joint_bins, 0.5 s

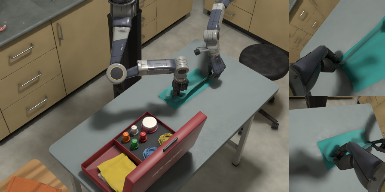R joints 50 49 -98 96 61 -83 -71, 375 -148 844, 21 -35 -91, -46 79 -40, 0, tips 16 43 122, 23 57 125, 6 56 125, -10 43 56, -22 42 51. L joints 43 57 -109 98 36 -66 56, 420 94 839, -26 6 -96, -94 23 27, 0, tips 15 -41 125, 25 -49 125, 3 -47 125, -10 -42 56, -22 -42 51. Torso joints 654. Base. Camera 1168 -1267 2353, -45 50 -74, 74 67 0

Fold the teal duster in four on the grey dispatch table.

125 129 130 125 128 128 127 0 128 128 128 128 128 128 128 128 128 128 128 128 128 128 128 126 127 129 125 129 129 127 0 128 128 128 128 128 128 128 128 128 128 128 128 128 128 128 128 128 128 128
